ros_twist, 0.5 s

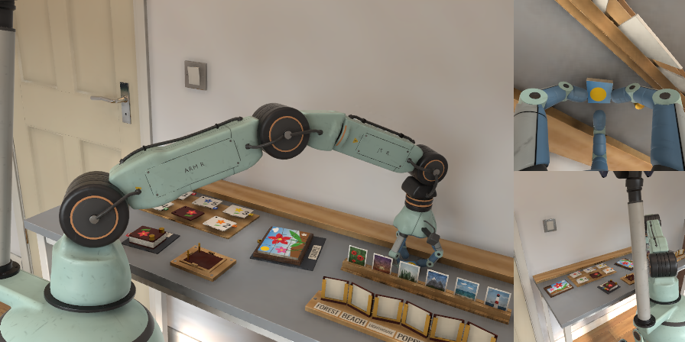R 443 -496 814, 1 0 -100, -10 100 0, 32, tips 0 -26 133, 21 13 133, -18 11 131. Base. Camera -633 -645 1427, 83 43 -36, 47 -88 3

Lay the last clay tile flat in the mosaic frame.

twist: {linear: {x: 0.003, y: 0.123, z: 0.069}, angular: {x: 0.00, y: 0.00, z: 0.13}}
gripper: {position: 0.018}
thumb: {thumb_x: 0.000, thumb_y: 0.000, thumb_z: 0.000}
index: {index_x: 0.000, index_y: 0.000, index_z: 0.000}
middle: {middle_x: 0.000, middle_y: 0.000, middle_z: 0.000}
cmd_vel: {linear: {x: 0.000, y: 0.000}, angular: {z: 0.000}}
